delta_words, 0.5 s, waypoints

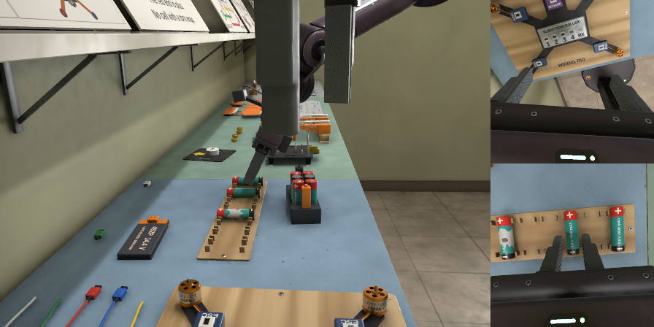R 1 279 836, -42 91 6, 12 0 99, 26. L 46 44 294, 0 100 0, 46 0 89, 110. Base. Camera 333, -1 29 96, 100 4 0

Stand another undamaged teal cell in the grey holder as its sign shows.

R down 28 near 1 tipaway 0 L right 0 tipaway 0 B500500500
